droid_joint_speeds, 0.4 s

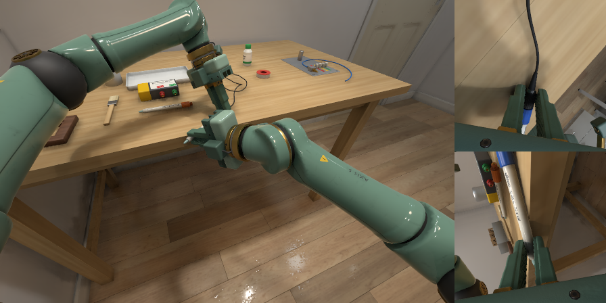R joints 97 -1 -74 89 -127 41 -98, 562 261 8, 14 93 -34, -2 -35 -94, 11. L joints 125 43 -86 66 152 -111 54, 695 258 19, -3 -44 -90, -13 -89 44, 15. Torso joints 46. Camera 297 38 274, 65 34 -68, 46 -89 0

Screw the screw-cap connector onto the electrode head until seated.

[0.00, 0.01, 0.00, 0.01, 0.00, 0.00, 0.00, 1.00, 0.35, -0.31, -0.42, 0.28, -0.49, -0.29, 0.64, 0.73, 0.000]
